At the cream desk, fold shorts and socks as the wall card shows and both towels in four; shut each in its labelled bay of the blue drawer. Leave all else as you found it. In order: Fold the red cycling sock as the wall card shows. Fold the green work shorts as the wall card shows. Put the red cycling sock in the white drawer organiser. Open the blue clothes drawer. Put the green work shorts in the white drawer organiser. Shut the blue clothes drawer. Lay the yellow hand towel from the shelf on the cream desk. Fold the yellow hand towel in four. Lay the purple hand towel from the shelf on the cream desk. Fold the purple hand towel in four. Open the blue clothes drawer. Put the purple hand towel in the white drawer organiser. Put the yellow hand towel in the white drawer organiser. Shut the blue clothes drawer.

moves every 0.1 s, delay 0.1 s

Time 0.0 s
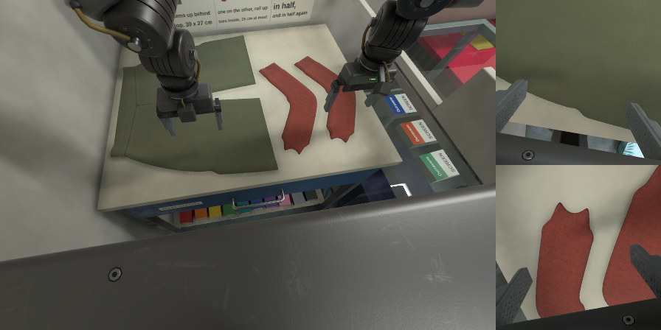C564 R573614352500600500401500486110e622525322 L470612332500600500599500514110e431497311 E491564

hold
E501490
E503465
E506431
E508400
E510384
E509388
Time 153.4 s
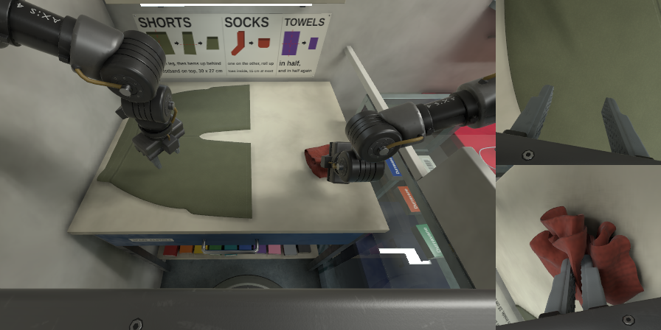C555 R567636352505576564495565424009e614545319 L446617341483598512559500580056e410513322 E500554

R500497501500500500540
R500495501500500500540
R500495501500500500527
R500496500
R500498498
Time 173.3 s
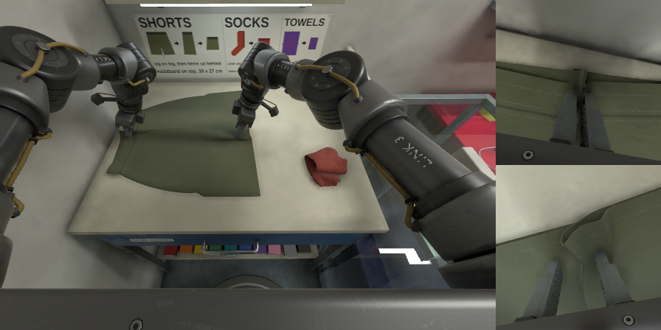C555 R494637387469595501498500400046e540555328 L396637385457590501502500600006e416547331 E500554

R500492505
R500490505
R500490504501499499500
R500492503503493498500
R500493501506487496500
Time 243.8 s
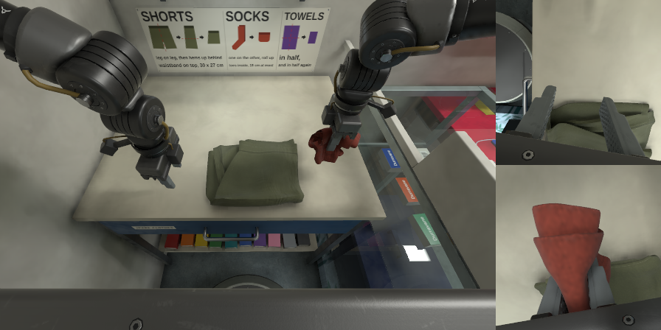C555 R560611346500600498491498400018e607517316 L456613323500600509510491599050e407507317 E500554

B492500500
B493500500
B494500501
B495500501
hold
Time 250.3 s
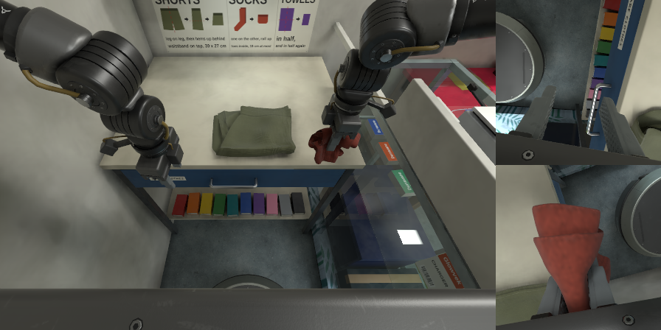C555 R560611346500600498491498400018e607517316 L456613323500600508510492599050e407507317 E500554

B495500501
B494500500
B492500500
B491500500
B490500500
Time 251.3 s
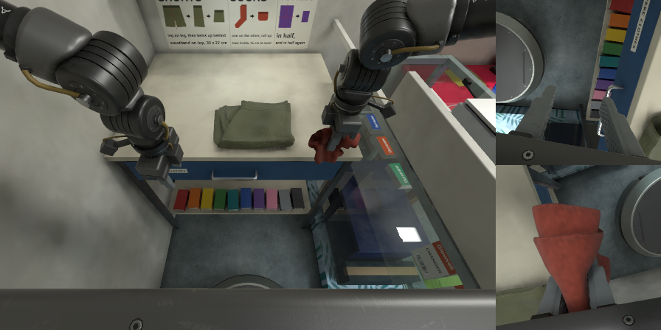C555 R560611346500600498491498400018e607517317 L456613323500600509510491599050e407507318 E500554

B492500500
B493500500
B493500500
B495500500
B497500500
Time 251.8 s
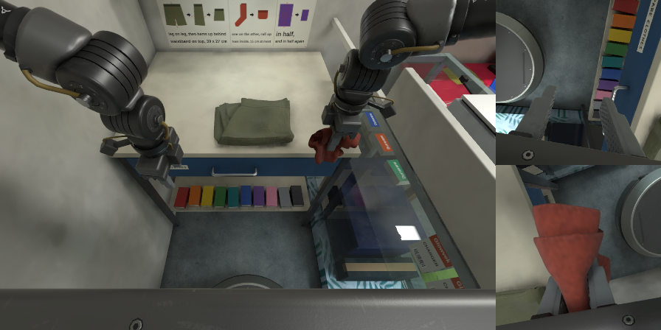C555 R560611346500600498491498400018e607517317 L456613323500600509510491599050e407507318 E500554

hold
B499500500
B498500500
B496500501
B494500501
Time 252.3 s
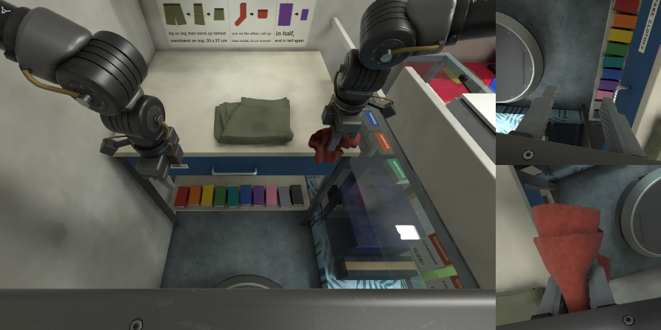C555 R560611346500600498491498400018e607517316 L456613323500600508510492599050e407507317 E500554

B493500500
B492500500
B491500500
B490500500
B490500500
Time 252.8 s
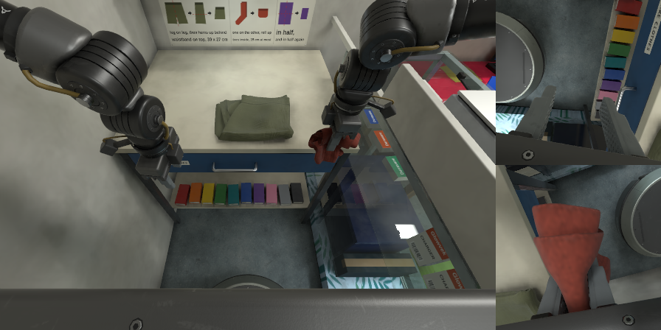C555 R560611346500600498491498400018e607517316 L456613323500600509510492599050e407507317 E500554

B489500500
B489500500
B489500500
B491500500
B491500500
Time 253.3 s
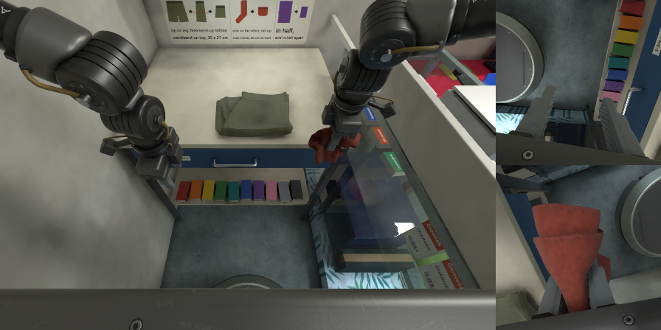C555 R560611346500600498491498400018e607517316 L456613323500600509510491599050e407507318 E500554

B493500500
B494500500
B495500500
hold
B498500500
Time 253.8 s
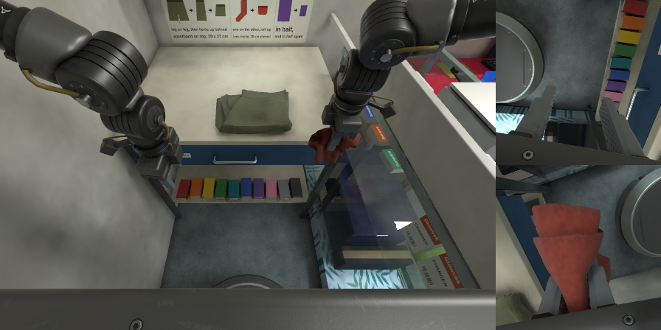C555 R560611346500600498491498400018e607517316 L456613323500600509510491599050e407507317 E500554

hold
B496500500
B494500500
B491500500
B491500500
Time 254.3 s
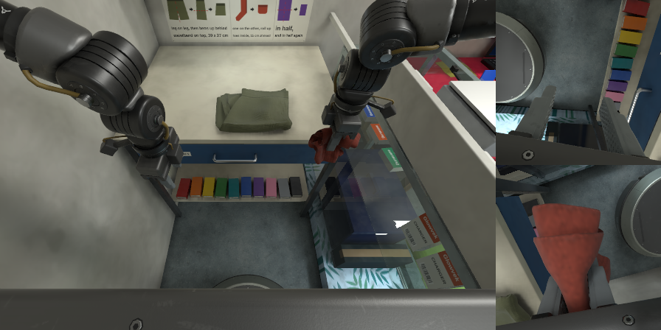C555 R560611346500600498491498400018e607517316 L456613323500600509510492599050e407507317 E500554

B491500500
B493500500
B496500500
hold
hold
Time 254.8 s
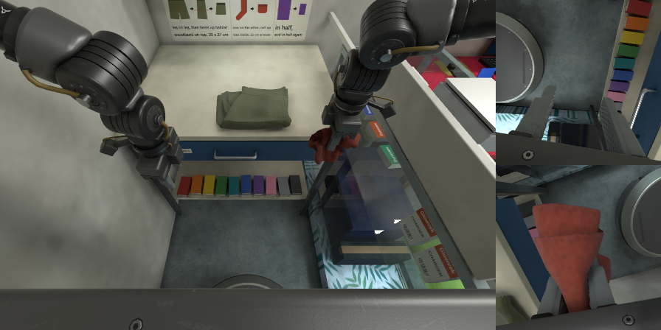C555 R560611346500600498491498400018e607517316 L456613323500600509510491599050e407507318 E500554

L506507512505499500490
L511514524509498499500
L515518531512497499500
L515517531512496499500
L515517530512496499500
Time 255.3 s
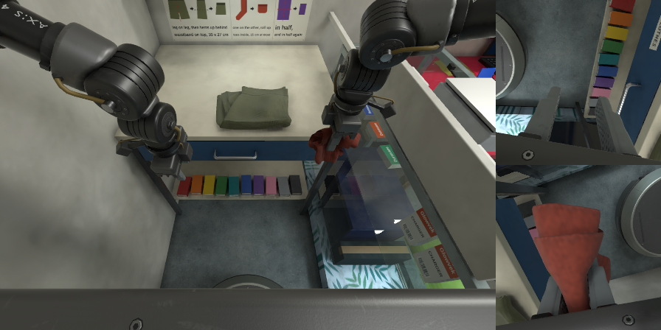C555 R560611346500600498491498400018e607517316 L462620335500597524506476597040e414513322 E500554

L515518530512497499500
L515520529513497499500
L515521528513497499500e517531514
L515521524511498499500e515533513
L514520521510499499500e516528510
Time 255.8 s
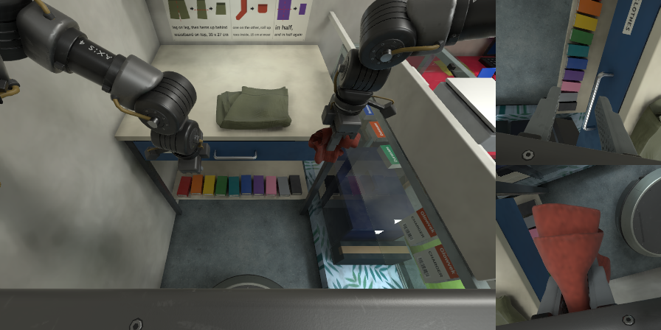C555 R560611346500600498491498400018e607517316 L468629348500591541501459591040e423526329 E500554

L514520518510500500500
L514521516510500500500
L515521515509501500500e516531507
L514522515509500500500e511538506
L512523515509500500500e511536504
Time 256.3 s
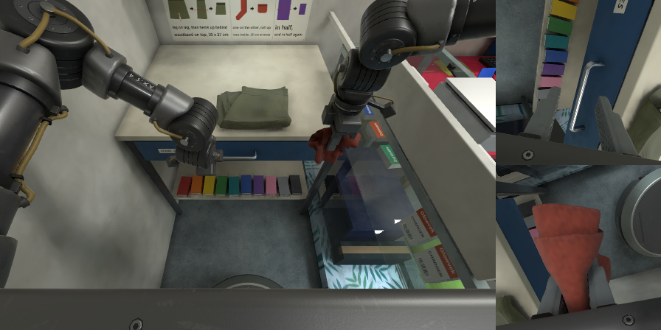C555 R560611346500600498491498400018e607517316 L476641357500583556501444583040e432540333 E500554

L511523516510500499500
L510523517510500500500e510534501
L508522516509500500500e502536500
L504519514506500500500e497528500
L501514512e495516500
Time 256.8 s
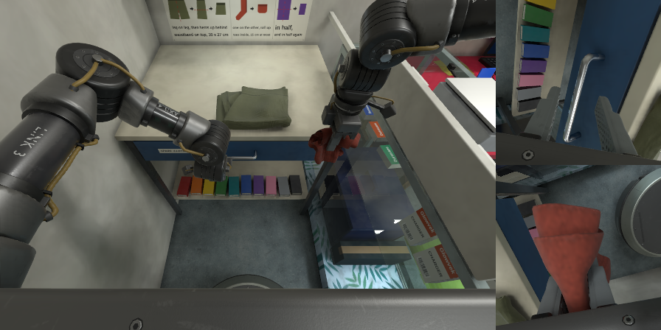C555 R560611346500600498491498400018e607517316 L480651365500574567500433574040e435556333 E500554

L500512510e494511500
L500511510e492512499
L500511510e491513499
L499510509e491512499
L499506506e494507499
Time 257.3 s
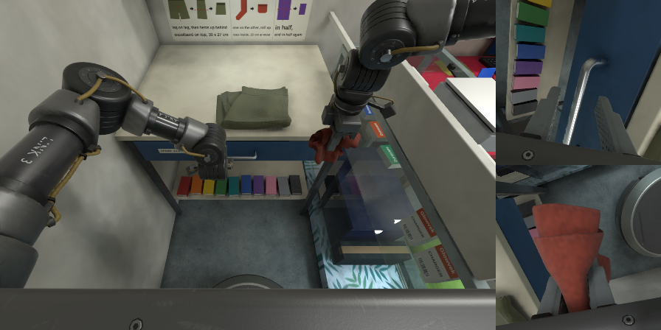C555 R560611346500600498491498400018e607517316 L480656369500574567500433574040e432562332 E500554

hold
hold
L500500500
hold
L500501501
L500502502
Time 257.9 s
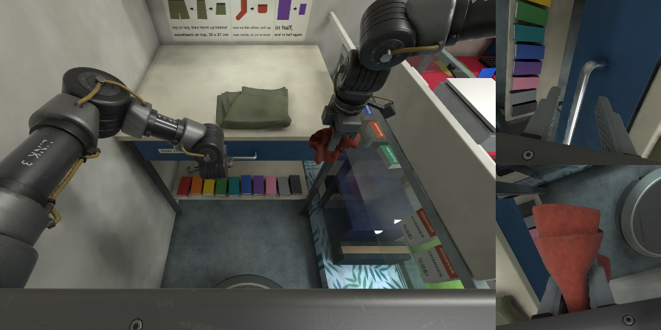C555 R560611346500600498491498400018e607517316 L480657370501574567500433574040e431563332 E500554

L500504503
L500504504
L500504504
L500504504
L500505504
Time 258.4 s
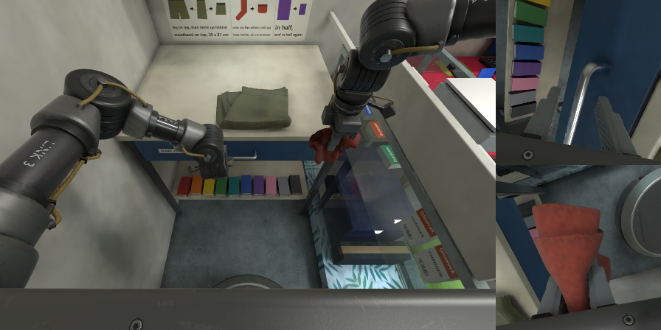C555 R560611346500600498491498400018e607517316 L480659372501574567500433574040e432564332 E500554

L500505504
L500504504
L500504504
L500504504
L500505504
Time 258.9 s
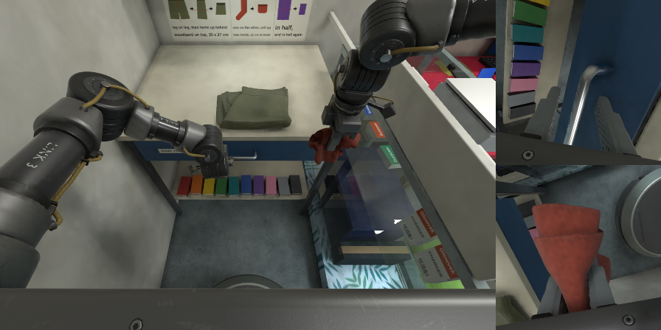C555 R560611346500600498491498400018e607517316 L480661374501574567501433574040e432566332 E500554

L500505504e498506499
L500505503e497506499
L500504504e496506499
L500504504e498505499
L500505504e498506499
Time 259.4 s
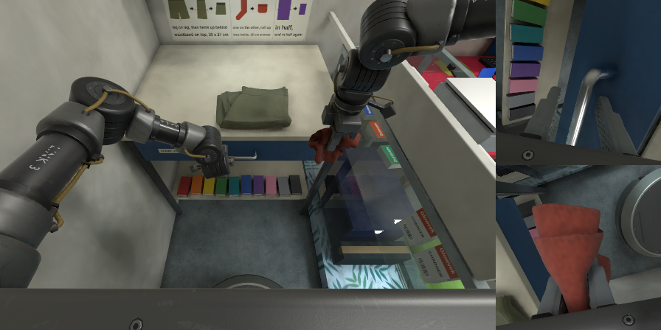C555 R560611346500600498491498400018e607517316 L480664376501574567500433574040e431568331 E500554

L500505504e499505499
L500504504e498505499
L500503503e498504499
L500503503
hold
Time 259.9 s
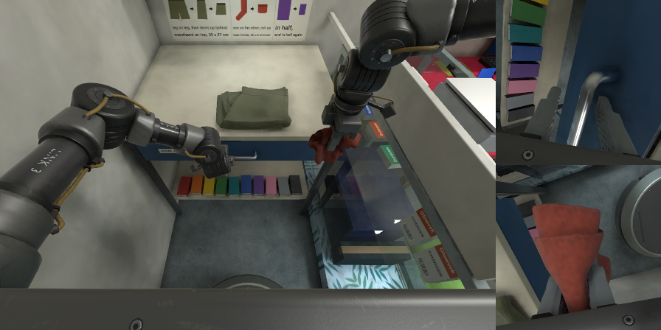C554 R560611346500600499491499400018e607517317 L480665378501574567500433574040e431571331 E500554

L500501501
hold
hold
hold
hold
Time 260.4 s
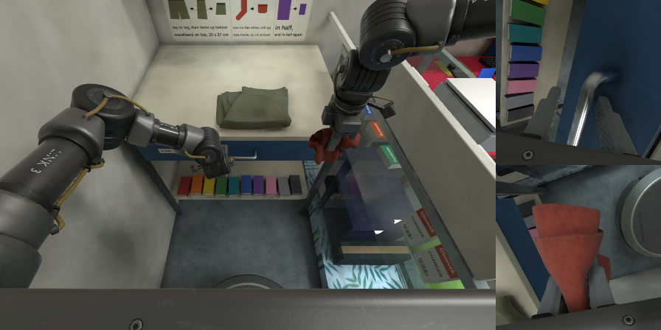C555 R560611346500600498491498400018e607517316 L480665378501574567500433574040e430571331 E500554

hold
L500501501499500500460
hold
hold
hold
hold
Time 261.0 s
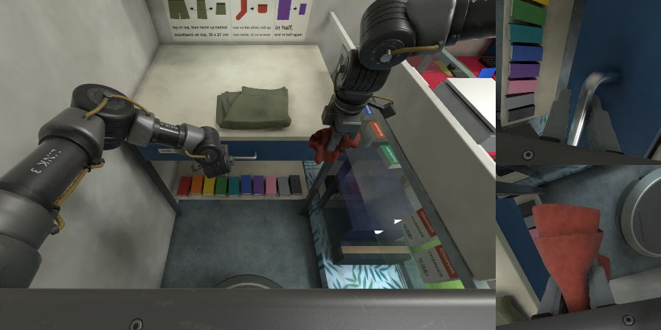C555 R560611346500600498491498400018e607517316 L480665378501574567500433574012e430570331 E500554

hold
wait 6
L500502496
L500502493
L500503490
L500503488499501501500
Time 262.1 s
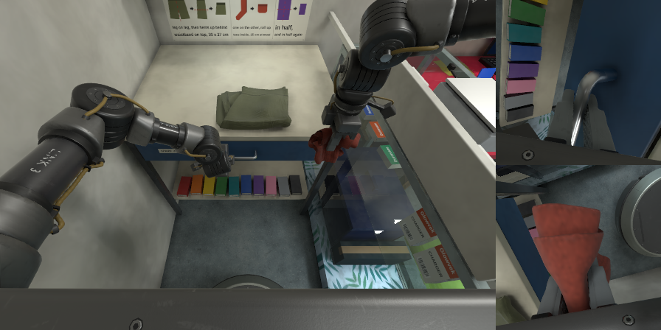C555 R560611346500600498491498400018e607517316 L480665378501574567500433574012e430570330 E500554

L500504486498501501500
L499504487
L499505487
L499505487
L499506483496501501500
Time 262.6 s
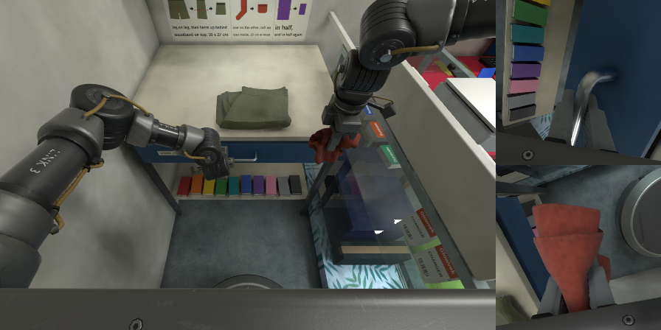C555 R560611346500600498491498400018e607517316 L480665375501574567500433574012e430571331 E500554

L499506478493501501500
L499506474489501501500
L499505472487501501500
L499504472486500501500
L499503472487500501500
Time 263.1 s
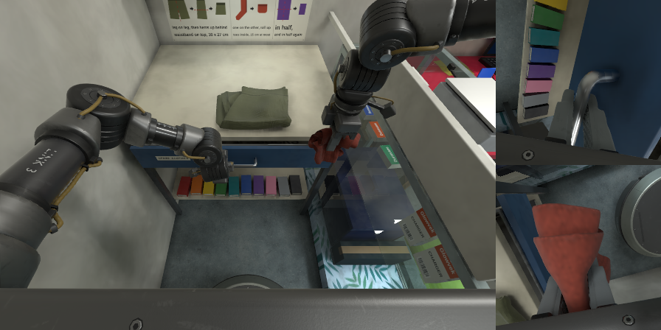C555 R560611346500600498491498400018e607517316 L480665366500582557500443582012e428570331 E500554

L499501472489501501500
L500500473491501500500
L500499473491501500500
L500499473491501500500
L500498472492501500500
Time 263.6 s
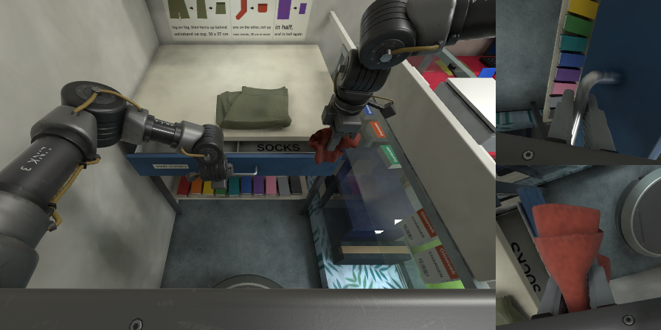C555 R560611346500600498491498400018e607517316 L480666355500590543500457590012e428569330 E500554

L500497471493501501500
L500497469493501501500
L500496468494501501500
L500495468494501501500
L500495468494501500500
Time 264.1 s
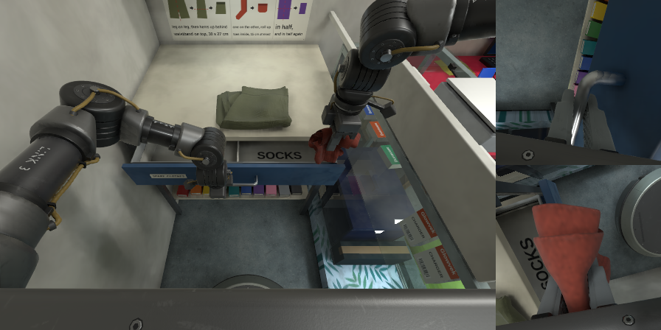C555 R560611346500600498491498400018e607517315 L480666343500594534500466594012e428569330 E500554

L500494469494501500500
L500494468494501500500
L500493468495500500500
L501494469
L501494469
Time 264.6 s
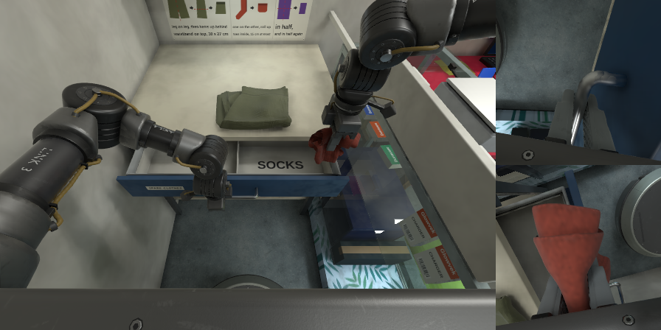C555 R560611345500600498491498400018e607517315 L480666330500597525500475597012e429570330 E500554

L501495469500500501500
L501495469
L501496470501500500500
L502497470
L502497469499500500500
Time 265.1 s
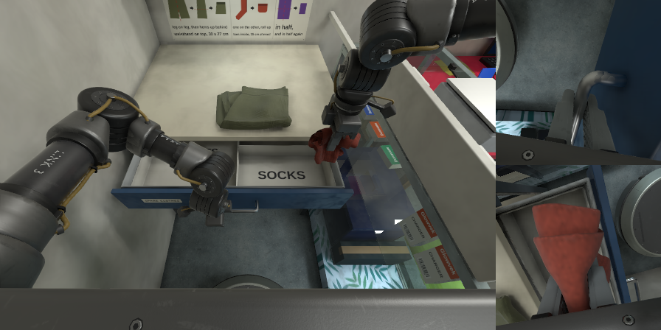C555 R560611346500600498491498400018e607517315 L479666318500596527500473596012e436573330 E500554

L502497468
L502497468497501500500
L502498468497501500500
L502498469497500500500
L503498469497500500500
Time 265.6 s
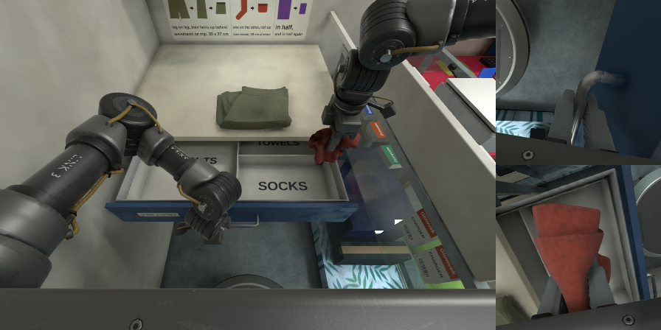C555 R560611346500600498491498400018e607517316 L479666305499597524500476597012e444576329 E500554

L503498473
L503498475
L503498477
L503498477
L503498477
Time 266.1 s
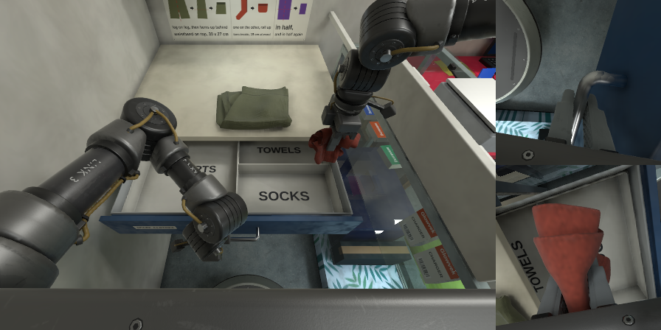C555 R560611346500600498491498400018e607517316 L479666295499597523500476597012e454576327 E500554

L503499480
hold
hold
hold
Le506497499
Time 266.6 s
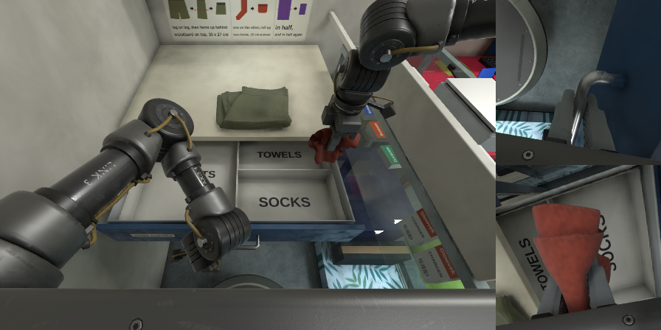C555 R560611346500600498491498400018e607517316 L479666292499597523500477597012e460576326 E500554

L503498492
L503498490498501499500
L503498488e509497498
L503498488e511496498
L503498487498501499500e511496498
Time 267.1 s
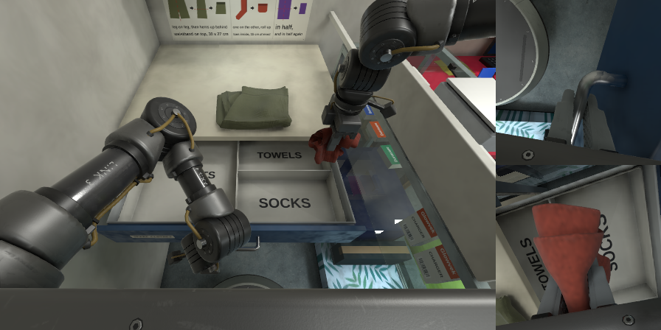C555 R560611346500600498491498400018e607517316 L479666290499597523500477597012e463575326 E500554

L503498487e510498498
L503498487497501499500e507498498
L503498487e508498498
L503498487e509499498
L503498487498501499500e509498499
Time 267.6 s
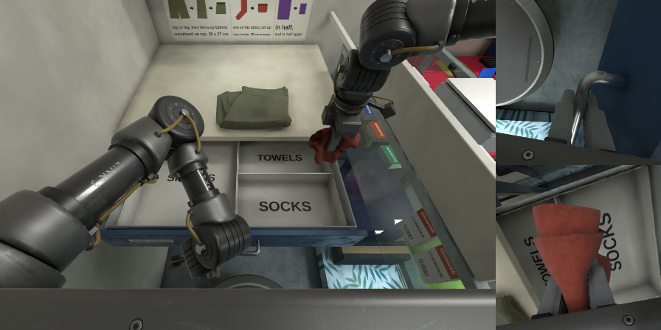C555 R560611346500600498491498400018e607517316 L479666287499598521500479598012e467574325 E500554

L503498487e509499498
L502498487497501499500e507497498
L502498487e509497498
L502498487498501499500e511498497
L502498487e512500496
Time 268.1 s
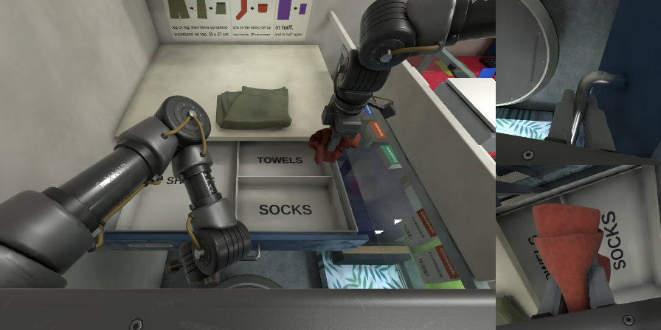C555 R560611346500600498491498400018e607517316 L479665284500598519500481598012e470573324 E500554

L502498487e513498497
L502498488e512499496
L502498488498501499500e509499496
L502498488e508501496
L502498487
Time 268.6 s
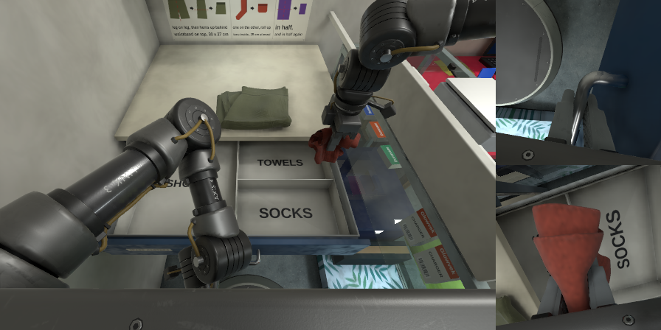C555 R560611346500600498491498400018e607517316 L479666280500598518500482598012e475573322 E500554

L502498487
L502498487
L502498488
L501498487498501500500
hold
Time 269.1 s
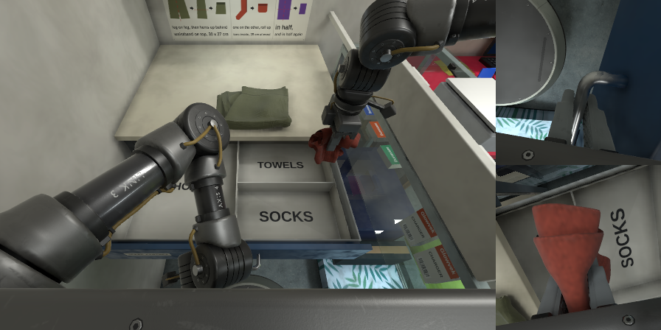C555 R560611346500600498491498400018e607517316 L479666277501598518500482598012e479574320 E500554

L501498491
hold
hold
L500500499500500500500
hold
hold
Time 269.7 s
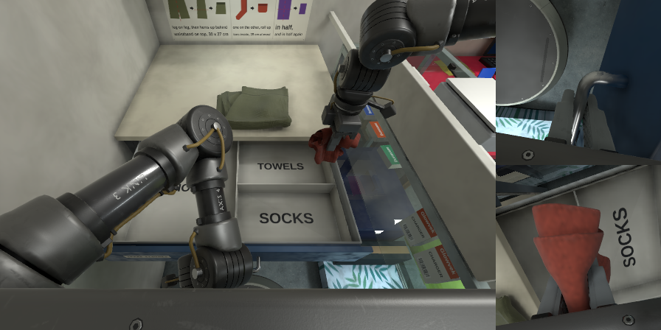C555 R560611346500600498491498400018e607517316 L479666277501598518500482598012e479574320 E500554

hold
L500500500
hold
hold
hold
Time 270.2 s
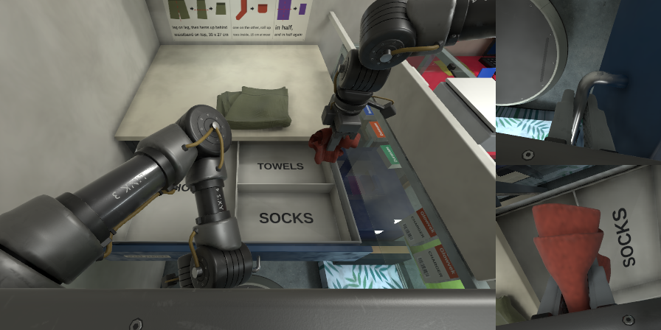C555 R560611346500600498491498400018e607517316 L479666277501598518500482598012e479574320 E500554

L500500500500500500514
hold
hold
hold
hold
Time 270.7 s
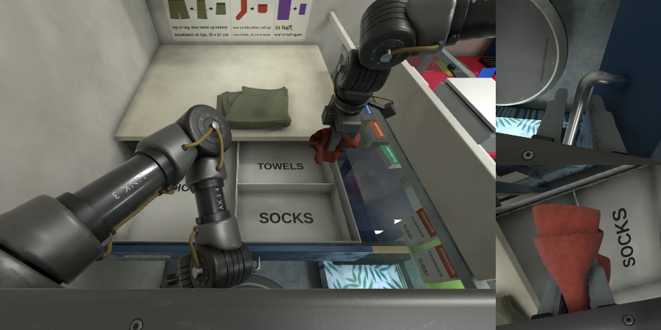C555 R560611346500600498491498400018e607517316 L479666277501598518500482598026e479574320 E500554

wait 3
R498501496 L500493497496501500500
R496501492 L501485495492501500500
R494502489 L500482496490501500500
R494502489 L499483498490501500500
R494503488 L497484499491500500500
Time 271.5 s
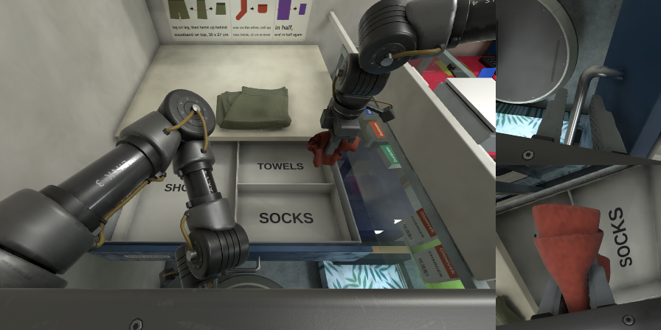C555 R558612342501600498491498400018e607517316 L479659275500600504502496600026e468568326 E500554

R493504488 L495484498491500500500
R493505487 L492484497491500500500
R492505487 L491485496490500500500
R492505488 L490486497490500500500
R491506488 L489486497491500500500
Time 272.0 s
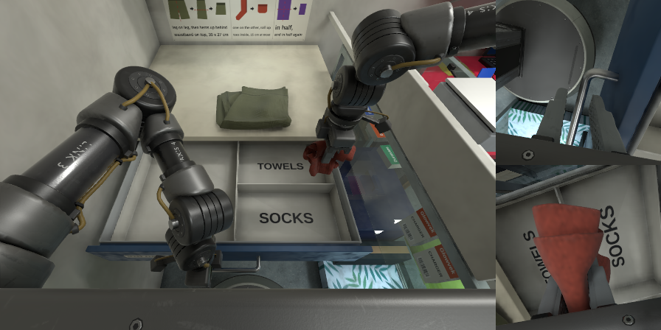C555 R555614336500600499491499400018e606518317 L475652274500599490502510599026e450561332 E500554

R491507487 L490486499492500500500
R490507486 L491486500492500501500
R490507485 L492487502492500501500
R490507485 L492487503492500500500
R491509485 L491487503492500500500
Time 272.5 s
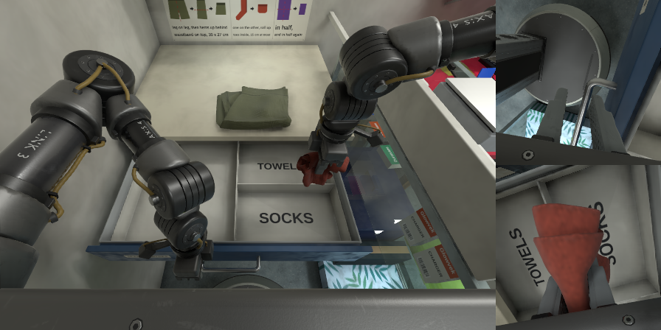C555 R550618329500600499491499400018e603521320 L471645274499597476502524597026e434555333 E500554

R490510485e490503505 L491486505493500500500
R490511485 L490482513
R490513485500499500500 L489479522501500500500
R490515485 L491480530503500500500e478468494
R490517486 L495485534504500501500e484473495
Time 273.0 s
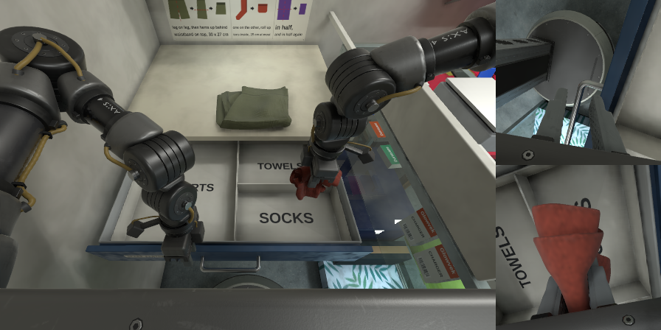C555 R544625321501600498492499400018e597524323 L466635284500596473502527596026e420544332 E500554

R491518487501499501500 L498490537503500501500e487479495
R491519487 L500493538503500500500
R492519488501499500500 L502494538504500500500
R492520489 L502494538504500500500
R493521490501499500500 L503493538504500500500
